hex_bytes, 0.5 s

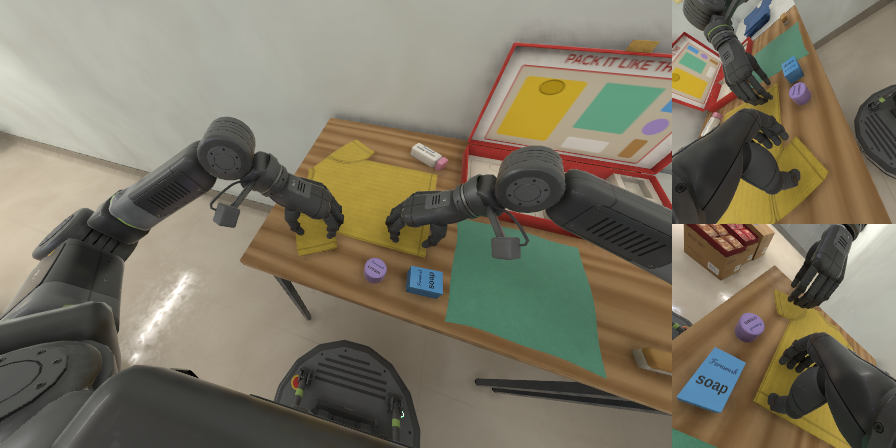R 144 420 237, 0 100 1, -95 0 32, 46, tips 15 17 124, 21 77 126, 4 78 125, -12 79 122, -27 81 109. L -60 398 249, 0 100 0, -100 0 7, 46, tips 15 -17 124, 21 -79 126, 4 -78 125, -12 -80 122, -27 -81 109. Base. Camera 455, -3 83 56, 100 4 0

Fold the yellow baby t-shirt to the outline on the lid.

7FA80684F8008008007F980080080080080080080080080080080080080080080080D8039378008008007E580088D8178007D880D8007D680A800800800800800800800800800
